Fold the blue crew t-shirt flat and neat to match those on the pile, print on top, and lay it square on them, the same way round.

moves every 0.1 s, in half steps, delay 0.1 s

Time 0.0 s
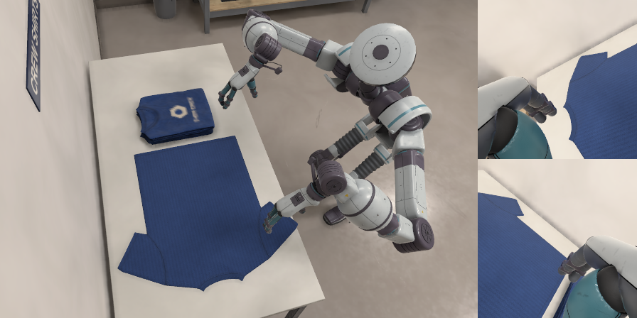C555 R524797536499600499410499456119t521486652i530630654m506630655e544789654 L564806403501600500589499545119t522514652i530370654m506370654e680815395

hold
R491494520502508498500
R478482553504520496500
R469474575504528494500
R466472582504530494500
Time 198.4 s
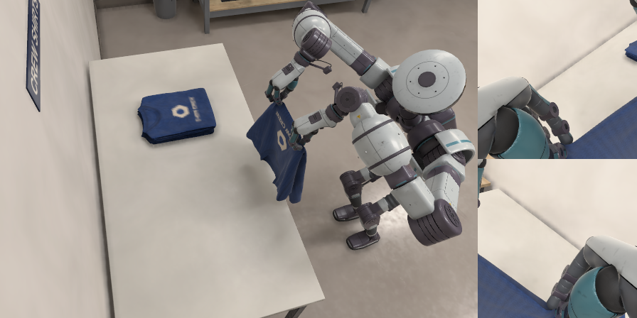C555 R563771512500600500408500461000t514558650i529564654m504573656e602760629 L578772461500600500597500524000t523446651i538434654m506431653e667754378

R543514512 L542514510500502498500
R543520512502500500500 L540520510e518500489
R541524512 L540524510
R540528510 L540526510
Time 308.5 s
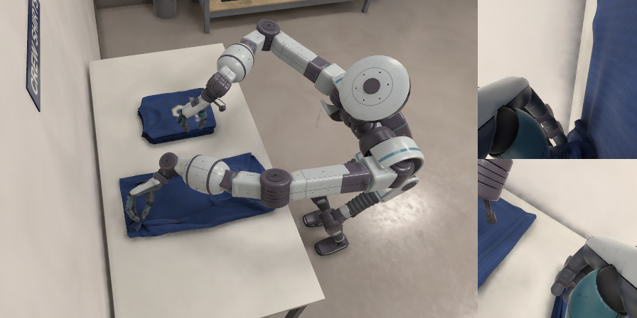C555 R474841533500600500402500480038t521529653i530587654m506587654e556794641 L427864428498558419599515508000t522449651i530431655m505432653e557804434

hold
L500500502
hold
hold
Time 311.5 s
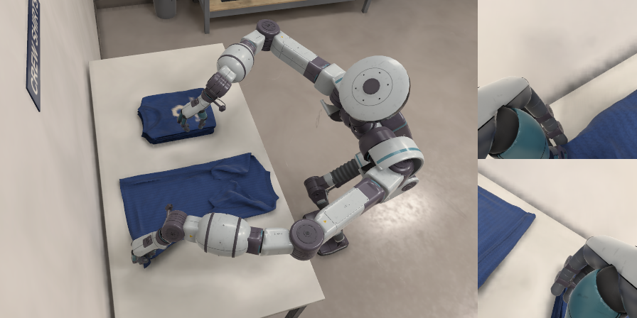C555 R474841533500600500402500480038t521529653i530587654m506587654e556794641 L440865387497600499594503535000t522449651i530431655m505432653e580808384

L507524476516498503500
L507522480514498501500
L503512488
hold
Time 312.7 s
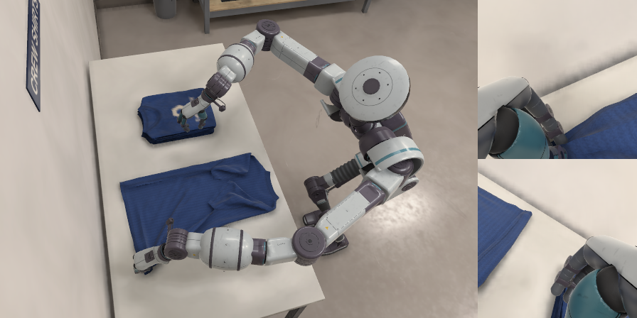C555 R474841533500600500402500480038t521529653i530587654m506587654e556794641 L441870382496599512593499537000t522449651i530431655m505432653e583813382

L495472516482502497500e487470513
L491468518480502497500e485466517
L491468522478504497500e487468517
L491472524478504497500
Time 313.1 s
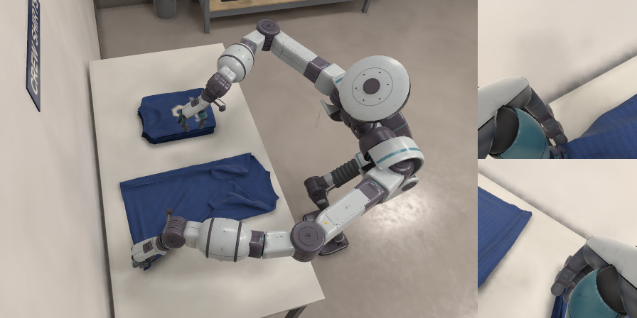C555 R474841533500600500402500480038t521529653i530587654m506587654e556794641 L440864385497600500594502535000t522449651i530431655m505432653e580807384

L489472529476502497500
L487474533474502497500
L488476537472504497500
L486478541472506497500
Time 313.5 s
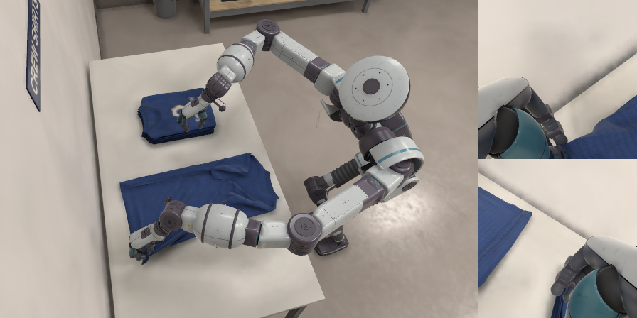C555 R474841533500600500402500480038t521529653i530587654m506587654e556794641 L438858390499599483594507532000t522449651i530431655m505432653e577802389

L486478541472506497500
L484484545470504497500
L484488547470504495500e474478549
L484494549470506495500
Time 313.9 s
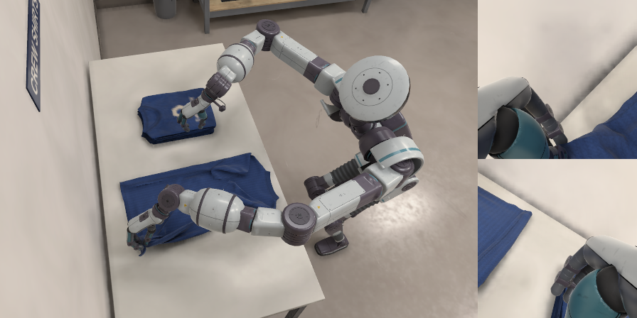C555 R474841533500600500402500480038t521529653i530587654m506587654e556794641 L435854397500593463596511527000t522449651i530431655m505432653e572798396

L484500547470506497500
L484510547470506497500
L484514545470506497500
L484518545472506497500
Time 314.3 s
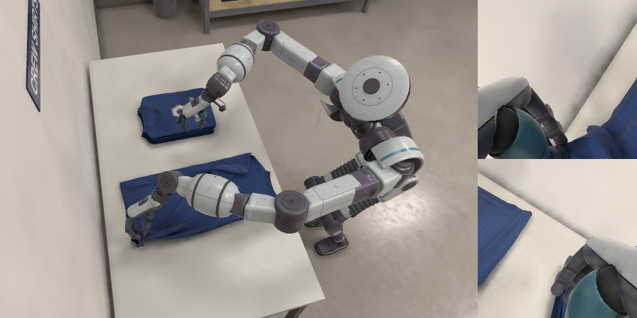C555 R474841533500600500402500480038t521529653i530587654m506587654e556794641 L432853407499583444597514520000t522449651i530431655m505432653e566796407

L486520545472506497500
L488522541474504497500e476512555
L488524537476504497500e482508553
L487526533480504497500
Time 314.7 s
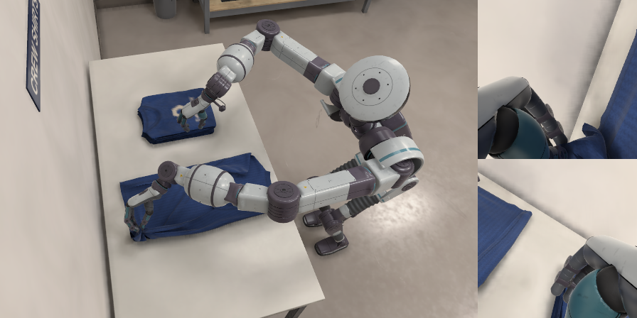C555 R474841533500600500402500480038t521529653i530587654m506587654e556794641 L429856415499570429598516513000t522449651i530431655m505432653e562799418

L489530529482504497500
L491534526484504499500
L491536524486504499500
L493534520488504499500
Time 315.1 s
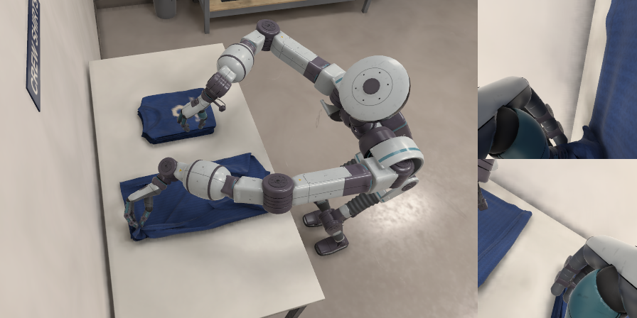C555 R474841533500600500402500480038t521529653i530587654m506587654e556794641 L426862421498560420598515509000t522449651i530431655m505432653e558803428

L493526516490502498500
L496516508492502500500
hold
hold
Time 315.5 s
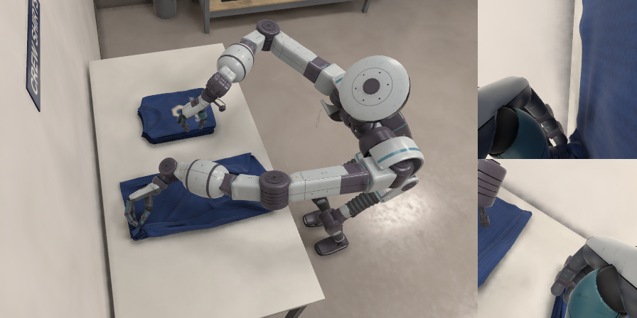C555 R474841533500600500402500480038t521529653i530587654m506587654e556794641 L425867424497554416599515506000t522449651i530431655m505432653e557808434

L500500500
hold
hold
hold
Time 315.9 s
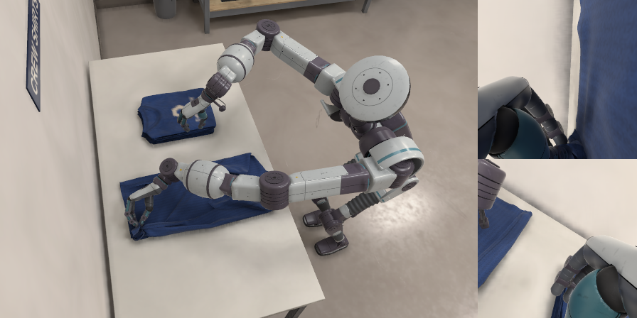C555 R474841533500600500402500480038t521529653i530587654m506587654e556794641 L425867424496553416599515505000t522449651i530431655m505432653e557808433

hold
L500500500
L500502502t501488496i500511496m501503499
L498504504t500499499i500502498m500497500
L498504506t500505502i500498500m500497502
L498504506t500510502i500493500m500493501
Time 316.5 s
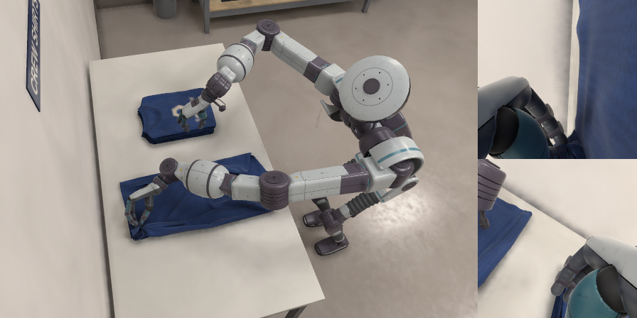C555 R474841533500600500402500480038t521529653i530587654m506587654e556794641 L425868425496553416599516505000t522450651i530431654m506431653e557808434

L498502504t500509502i500494501m500497501
Lt500507500i500494500m500495500
Lt500507500i500494500m500494500
Li500495500m500494500
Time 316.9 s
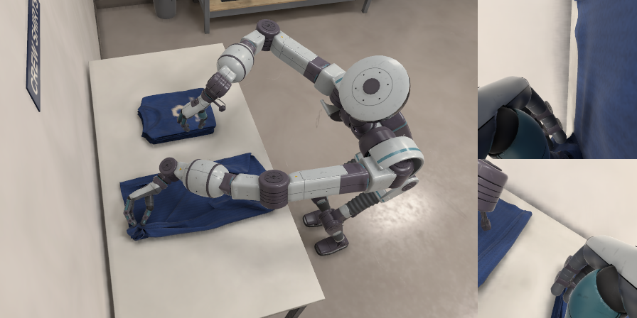C555 R474841533500600500402500480038t521529653i530587654m506587654e556794641 L425868425496553416599516505014t521460653i530425655m506425654e557809435

hold
hold
Lt500501500i500499500
Lt500503500i500497500m500498500
hold
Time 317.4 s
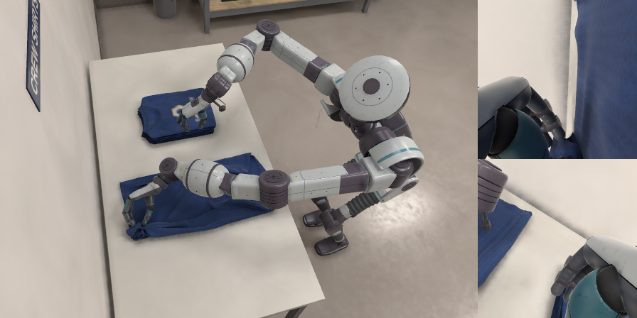C555 R474841533500600500402500480038t521529653i530587654m506587654e556794641 L425868426496553416599516505025t521465653i530419655m506419654e557809435

Lm500498500
L500498502502500500500
L496488510506498500500
L495476518508498502500e498504504
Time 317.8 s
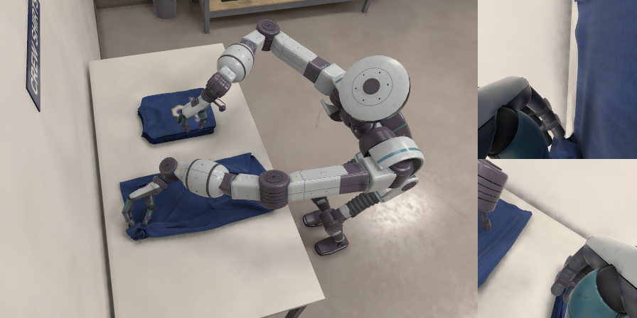C555 R474841533500600500402500480038t521529653i530587654m506587654e556794641 L425868426496554416599515505030t521467653i530417655m506417654e557809435

L493468524510498502500e500506504
L497468522512496501500e500504502
L499464514516496501500e502492494
L504464506520496501500t500501500i500499500m500499500
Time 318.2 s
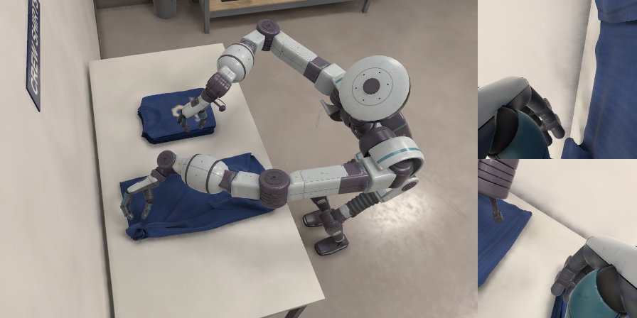C555 R474841533500600500402500480038t521529653i530587654m506587654e556794641 L424862431498561421598516509030t521467653i530417655m506417654e557809436

L510460500524496501500
L516462499526496501500
L522460499528494503500
L526460499530494503500
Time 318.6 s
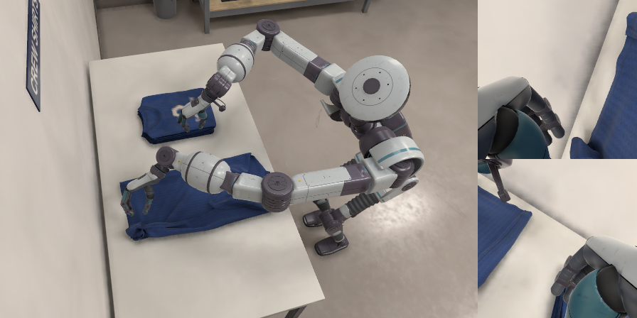C555 R474841533500600500402500480038t521529653i530587654m506587654e556794641 L426854431499574433598514514032t521468653i530416655m506416655e558805429

L532462501532494501500
L538462500532494501500e523476437
L542466502534494500500
L542468500534494500500t500501500i500499500m500499500
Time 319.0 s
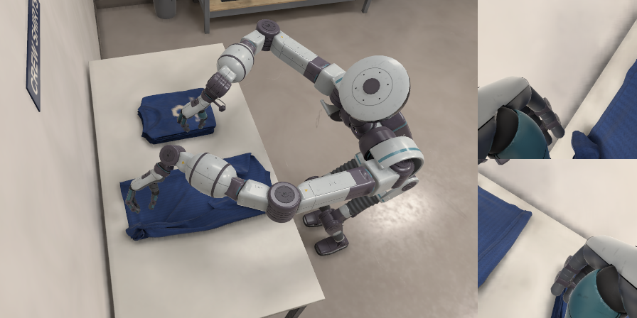C555 R474841533500600500402500480038t521529653i530587654m506587654e556794641 L433847432500587451597512521032t521468653i530416655m506416655e562800417

L544474500530496501500
L546478500524498499500
L550480498522498499500
L554482496520498499500t500501500e535498440
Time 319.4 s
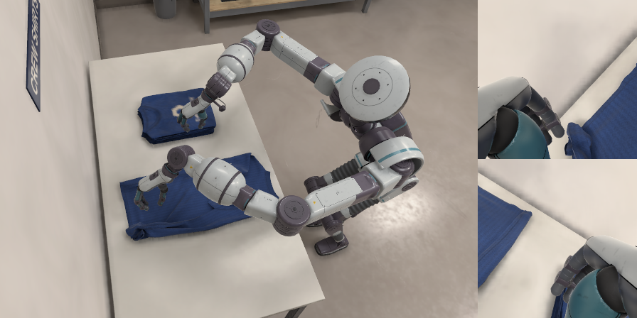C555 R474841533500600500402500480038t521529653i530587654m506587654e556794641 L443842433500595469596508525033t521469653i530415655m506415655e568799403

L558484489518498499500e539496438
L560484489518500499500
L561486487518500499500
L563490485518498499500m500499500
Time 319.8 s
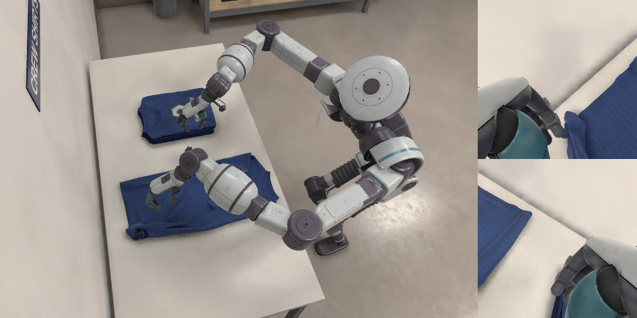C555 R474841533500600500402500480038t521529653i530587654m506587654e556794641 L455838432500598481596505527034t521469653i530415655m506415655e576799390

L561492485516498497500
L559494485516500497500
L557496485514500499500e546506452
L555498486512498499500t500501500i500499500e544504456
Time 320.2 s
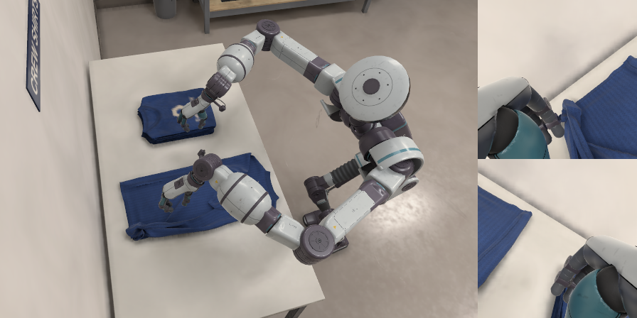C555 R474841533500600500402500480038t521529653i530587654m506587654e556794641 L467836429500600492596502528035t521469653i530415655m506414655e586802378

L550498488512500499500e536506464
L542502490510500498500e533510471
L524502495506500498500
hold
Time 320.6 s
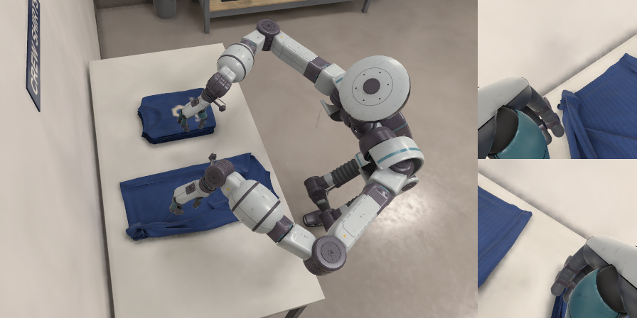C555 R474841533500600500402500480038t521529653i530587654m506587654e556794641 L477836427499600499596501528036t521470653i530414655m506414655e594804369

hold
hold
R513500487 L517500485
R527500475t500501500 L537500470t501496499i500503499m500502499
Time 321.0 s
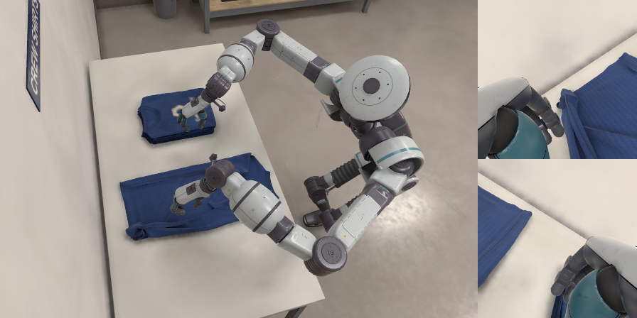C555 R474841533500600500402500480038t521529653i530587654m506587654e556794641 L477836427500600500596500528036t521470653i530414655m506414655e595804369

R538502464t501503500i500499500 L554502458t500499500i500502500m500502500
R542504460t500501500i500500501m500499500 L560504455t501497500m500501500e558502457
R548508458502498498500t500502500i500499500 L566506455t501492498i500505499m500502499e568500453
R550512458t500499500 L570508455t500499500i500502500m500503500
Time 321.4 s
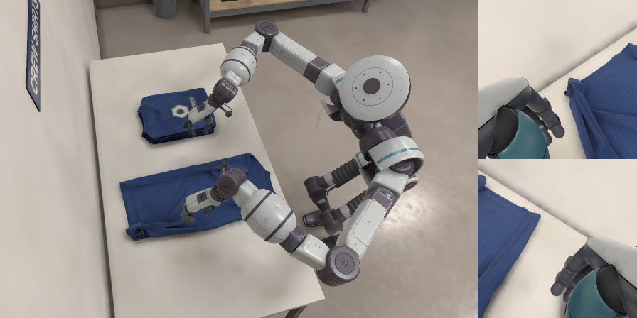C555 R482842525499600500402499479036t521530653i530587655m506586654e554794639 L488836419500600500596500528031t521467653i530416655m506416654e604805361

R552514456500498500500 L576510457m500500501
R556516451500498500500t500499500 L578510459t500498500i500502500m500501500
R558518451e481496477 L580512462t500501501i500501500m500501500
R556522451500498500500t500501500m500499500e479494469 L581514466t500498501i500503500m500505500
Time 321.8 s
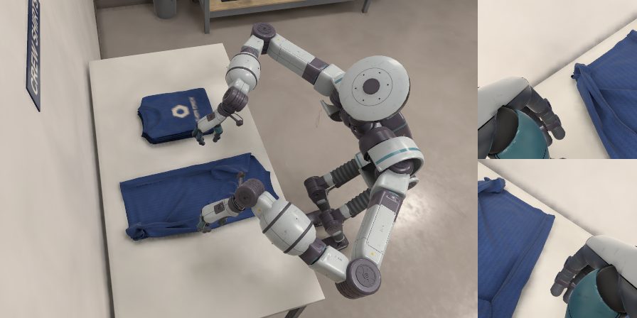C555 R494845516500600500402500478036t521530653i530586654m506586654e551794635 L504838410499600500596501528026t522464652i530419654m506417654e620806352

R554522454500498500500t500503500i500499500 L579514472502500496500t499500500i500501500m500501500
R556526455t500501500i500500501 L579516476502500494500t500492498i500505499m500502499e569498477
R552528458t500502500i500499500 L575516481502500492500t500497500i500502500m500502500e567494479
R548534462t500506499i500496499m500498500 L573520485502500492500t500499500i499500500m500501500
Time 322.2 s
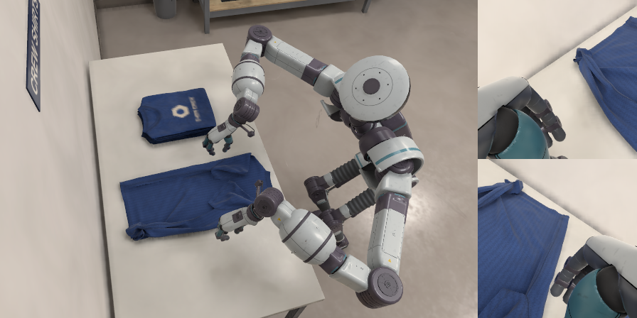C555 R505850506499600500403499477033t521532653i530585655m506585654e546794629 L521841404501600500596499528019t521461652i530423654m506420654e636807345

R545538466t500499500i500499500m500499500 L568522489502500494500t501495499i500503499m500503499
R541536468t500498500 L560520491502500494500t500500501i500501500m500502500
R535532474 L552518496t500498501i500502501m500504501
R529528479 L544516498502500496500t500502501i500499501m500500501
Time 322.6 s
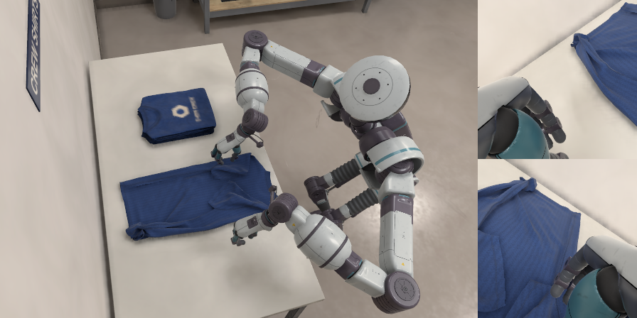C555 R514857499500600500403500477032t521532653i530584655m506584654e542796622 L535846401505600501596495528015t522459653i530424654m506423654e649808341

R517518487 L526508501t500494498i500503499m500502499
Lt500499500i500501500m500501500
L500500500t500496499i500503499m500502499
L498500500500500498500t501491498i500506499m500503499
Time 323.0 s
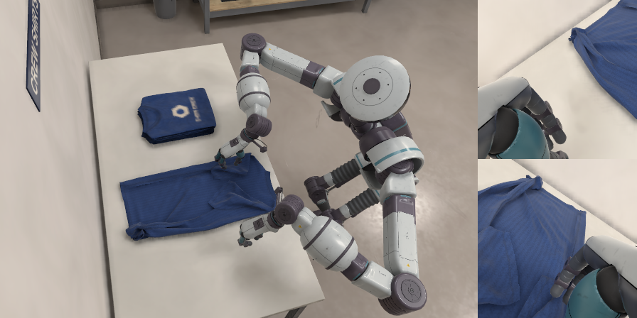C555 R517860496500600500403500477032t521532653i530584655m506584654e540798619 L539847401506600502596494528011t522457653i530426654m506425654e654808340

L500500500t501485495i500509497m500505498
Lt501490497i500506498
Lt499510503i500494502m500497502
Li500494502m500496502
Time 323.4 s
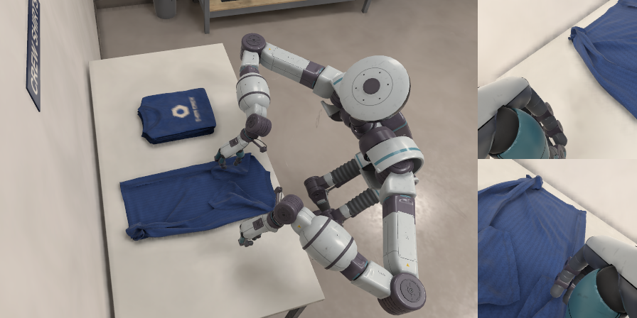C555 R517860496500600500403500477032t521532653i530584655m506584654e540798619 L540847401507600502596493528000t522447650i530431652m506430652e654808341

R500504500
R500510498
R500516498
R500522496
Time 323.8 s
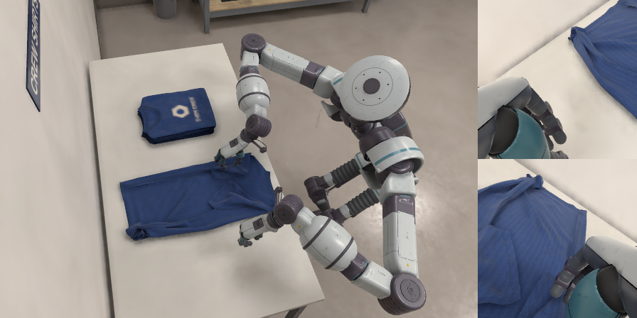C555 R517861496500600500403500477032t521532653i530584655m506584654e539799619 L540847401507600502596493528012t521458653i530426654m506426654e654808341

R500524496
R500526496
R500526496
R500526496
